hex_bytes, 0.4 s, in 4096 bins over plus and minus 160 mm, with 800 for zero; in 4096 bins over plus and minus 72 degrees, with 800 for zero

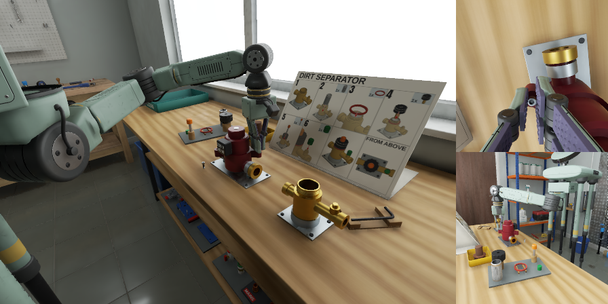R 74 295 622, 0 100 1, -92 0 -38, 8. Base. Camera 390, -3 45 89, 100 7 0

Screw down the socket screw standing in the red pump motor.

7FB8297FB7F8802BA4F0B800800800
